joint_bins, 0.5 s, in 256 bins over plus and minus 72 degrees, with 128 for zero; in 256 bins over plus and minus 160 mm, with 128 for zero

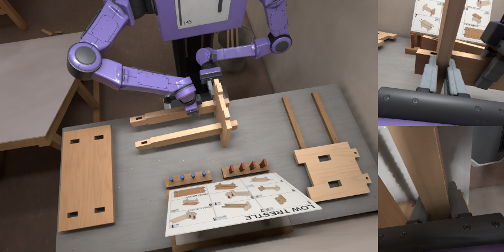R joints 97 39 53 123 -88 -57 12, 362 -86 96, 1 19 -98, -100 2 0, 28. L joints 18 26 79 113 145 -120 -44, 317 17 137, 100 -3 0, -3 -100 -2, 18. Torso joints 766. Base. Camera 819 -171 1031, -39 4 -92, 20 98 -4

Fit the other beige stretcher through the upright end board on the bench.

128 125 128 127 129 128 129 0 128 128 128 128 128 128 128 0 128 128 128 128
